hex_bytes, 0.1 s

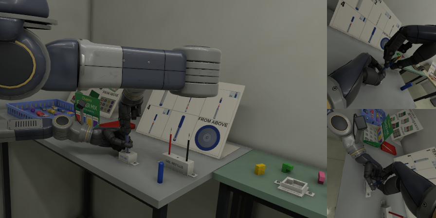R -101 276 894, 9 100 0, -32 3 95, 2, tips 16 37 124, 25 54 125, 6 54 126, -10 41 59, -21 40 54. L -89 330 888, 79 26 -55, -57 0 -82, 0, tips 18 -44 121, 18 -48 122, 7 -45 62, -10 -43 55, -22 -42 51. Base. Camera 1248, 2 22 98, 100 -8 0

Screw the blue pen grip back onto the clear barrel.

8008008008007FD9E1FFF8008008008008008008008008008008008007FB80A7F2800800800800800800FFF800800800800800800800800800800800800800800800800800800
